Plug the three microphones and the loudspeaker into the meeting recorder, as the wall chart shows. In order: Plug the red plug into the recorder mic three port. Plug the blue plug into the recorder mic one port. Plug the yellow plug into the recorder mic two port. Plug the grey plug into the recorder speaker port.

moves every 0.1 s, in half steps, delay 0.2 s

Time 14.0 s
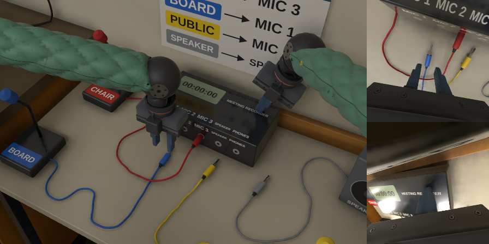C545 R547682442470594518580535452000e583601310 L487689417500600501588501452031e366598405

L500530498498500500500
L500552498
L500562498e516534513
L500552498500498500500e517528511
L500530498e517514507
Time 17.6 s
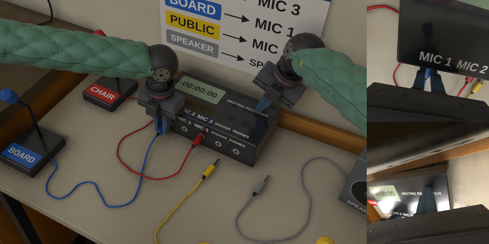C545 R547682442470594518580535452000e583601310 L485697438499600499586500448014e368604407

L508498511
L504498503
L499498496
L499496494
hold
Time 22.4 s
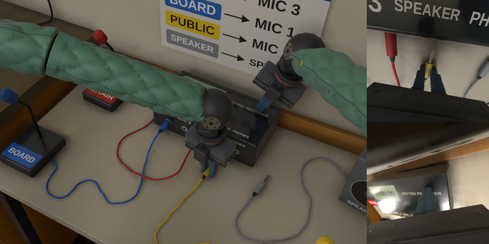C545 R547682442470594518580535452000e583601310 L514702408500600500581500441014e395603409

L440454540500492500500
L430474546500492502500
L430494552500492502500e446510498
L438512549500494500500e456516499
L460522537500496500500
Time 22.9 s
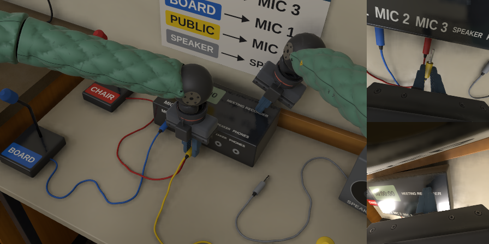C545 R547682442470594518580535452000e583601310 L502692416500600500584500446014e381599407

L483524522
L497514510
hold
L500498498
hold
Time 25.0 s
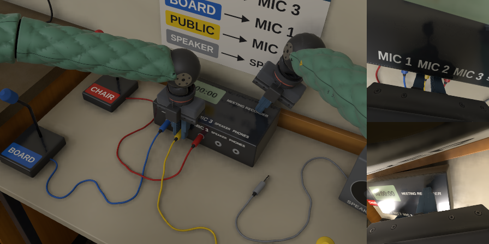C545 R547682442470594518580535452000e583601310 L497697434499600499586500448014e380603408

L499498494
hold
hold
L501498494500500500517
hold
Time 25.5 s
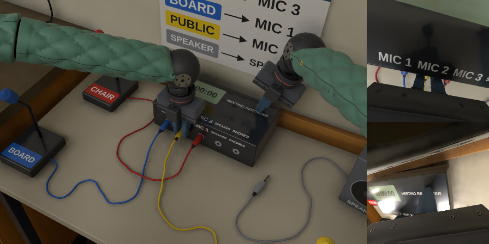C545 R547682442470594518580535452000e583601310 L497697434500600500586500449014e379603408

hold
hold
L503488496
L509472491
L528462476
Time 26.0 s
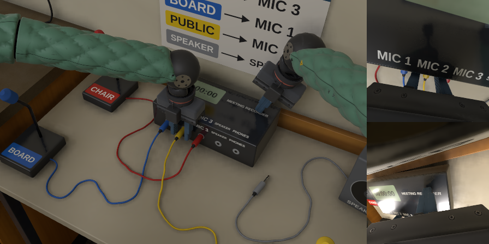C545 R547682442470594518580535452000e583601310 L497697433500600500586500449031e379603408

L553462457e551484499
L569470444500502500500e571482498
L578478437500506500500
L578486435500508500500
L578492437500508500500e583502498
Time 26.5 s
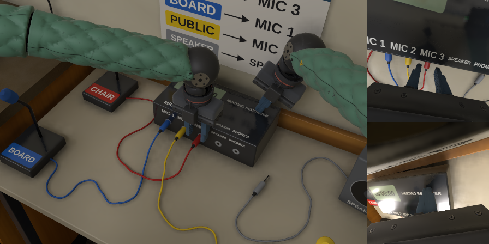C545 R547682442470594518580535452000e583601310 L509688424500600500585500448031e387598407

L578498437500508500500e588500495
L578500437500508500500e586508495
L579502433500510500500e588512493
L578504435500510500500e589512489
L567504445500508500500e578514489
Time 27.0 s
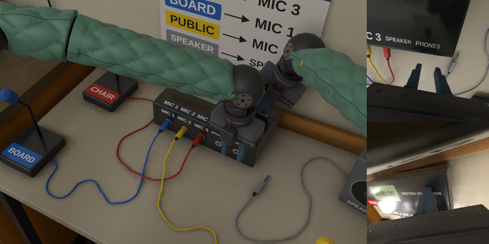C545 R547682442470594518580535452000e583601310 L530688407500600500581500441031e407596406

L551502459e560514491
L530500476500502498500
L512500488
hold
hold
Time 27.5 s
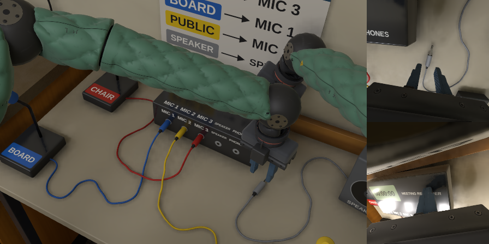C545 R547682442470594518580535452000e583601310 L544689396500600500578501437031e423597403

hold
hold
hold
L498498500
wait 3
L500514498
L500532498
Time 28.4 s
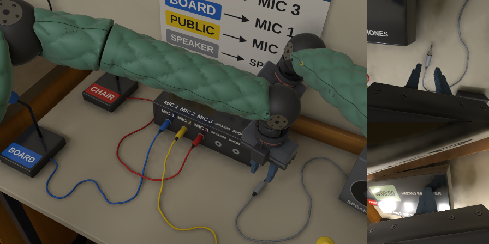C545 R547682442470594518580535452000e583601310 L544689395500600500578500437031e423597403

L500552498
L500564498500502500500e523542506
L498552498
L498530498500500500500
L498512500
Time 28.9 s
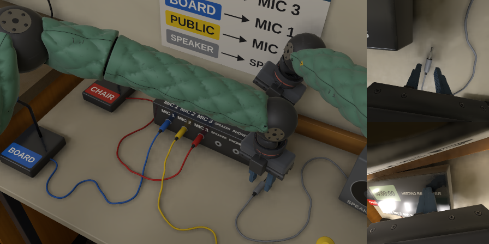C545 R547682442470594518580535452000e583601310 L544699395500600500577500436031e425602404

hold
hold
L500498498500500500469
hold
hold
hold
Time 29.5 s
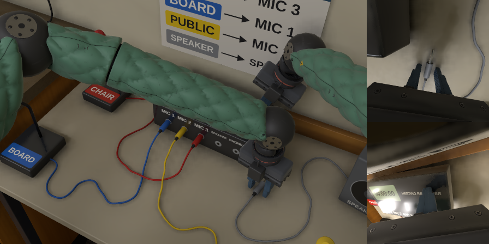C545 R547682442470594518580535452000e583601310 L544704395500600500577500436031e426604405

hold
hold
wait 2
L489486504
L476476511500498500500
L454472522500494498500
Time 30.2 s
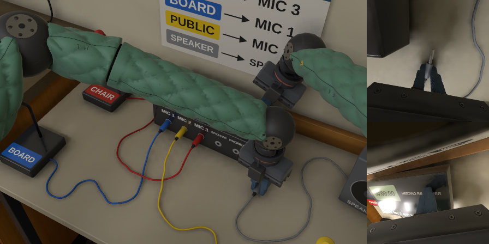C545 R547682442470594518580535452000e583601310 L544704395500600500577500436014e426604405

L433476530500490500500e440492511
L419480539500488500500e432490510
L419484541500488500500e430498510
L423488541500488502500e432504508
L425490541500488502500e436504507
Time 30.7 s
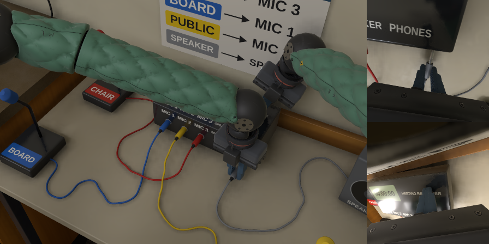C545 R547682442470594518580535452000e583601310 L528698403501600500582500442014e411600407

L445494532500492500500e455510505
L466496523e477508503
L484498512e493512503
L498498502500500502500e508510503
hold
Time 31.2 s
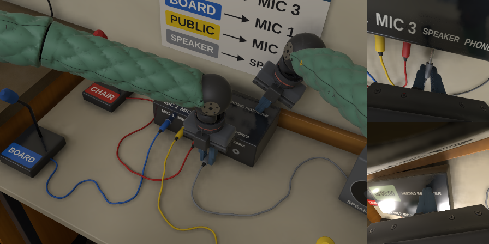C545 R547682442470594518580535452000e583601310 L513696412501600500586500448014e394599408

hold
L504500501
L508502503
L509502507
L508498511
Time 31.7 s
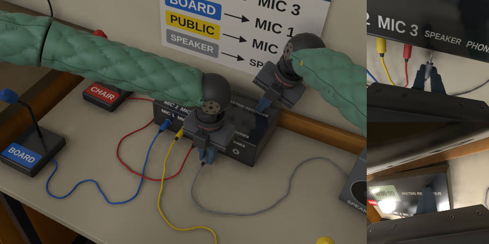C545 R547682442470594518580535452000e583601310 L514697413500600500586500448014e394599408

L510496516
L513496518
L515498522
L515498522
L515498520
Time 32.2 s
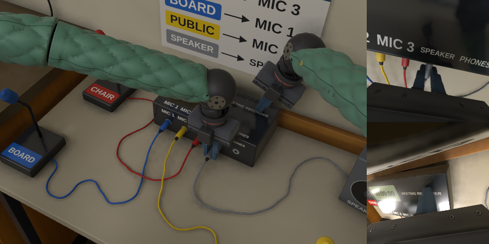C545 R547682442470594518580535452000e583601310 L516697417500600500586500449014e396601408

L515500522502500498500
L512500516
Le516506500
L504500503
L500500498
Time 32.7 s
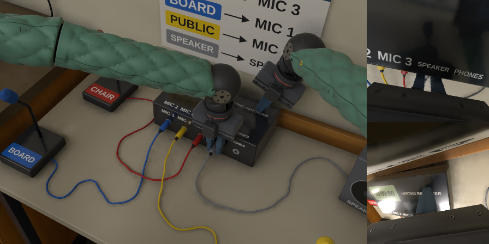C545 R547682442470594518580535452000e583601310 L518697420499600499586500448014e399603409

L501500496
L501498496
hold
hold
hold
L501498496500500500517
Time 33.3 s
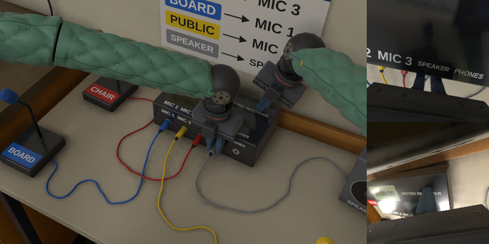C545 R547682442470594518580535452000e583601310 L518697420500600500586500448014e399602408

hold
hold
hold
R500520498 L500496498
R500510498 L500484498
R499494496500500500540 L499466496500500500530
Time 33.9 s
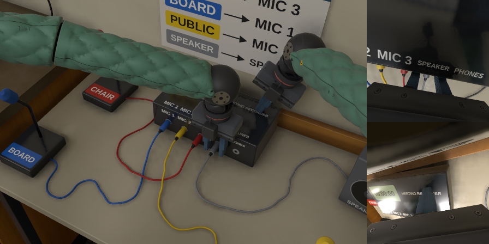C545 R547682442470594518580535452000e583601310 L518697420500600500586500448031e399602408

R497466493e489492506 L494440487e497478493
R494434489 L487420476e491466491
R491414480 L481412465e483468491
R489420476 L476420458e481476493
R491446480 L481446463e491484495
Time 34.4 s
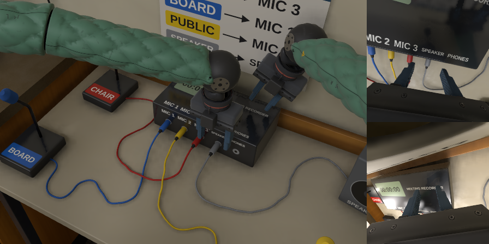C545 R546674442470594518580535452040e583596308 L517684418500600500586500449061e395595407

R496468487 L487470476
R499488494 L494488487
L499496494
hold
hold
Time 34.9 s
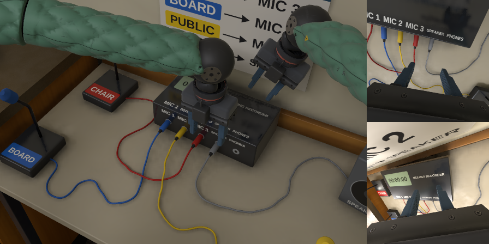C545 R544664438470594518580535452040e583589304 L513673411500600500586500448061e389589404

hold
R501496496
L501498496
hold
hold
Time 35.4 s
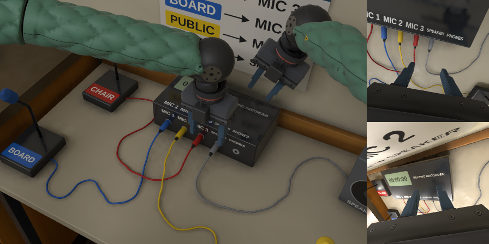C545 R544663438470594518580535452040e583588304 L513673411500600500586500448061e389588404

hold
hold
hold
hold
hold
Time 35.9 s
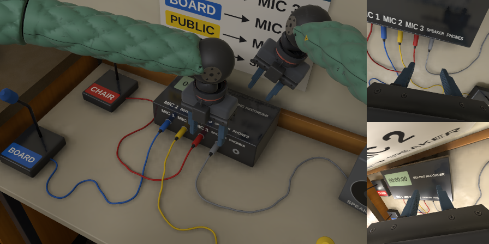C545 R544663438470594518580535452040e583588304 L513673410500600500586500448061e389588404

done
